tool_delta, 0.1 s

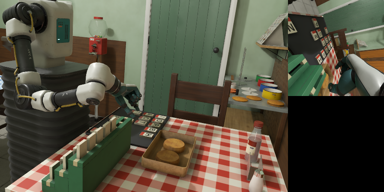R -10 341 910, 60 80 -4, 21 -11 97, 30, tips 15 16 124, 15 78 125, 6 43 74, -10 40 66, -21 39 60. Base. Camera 498, 2 29 96, 100 -7 0

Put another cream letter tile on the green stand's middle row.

R495531538504521503500t500500500i500500500m500500500r500500499l500500500 B500500500
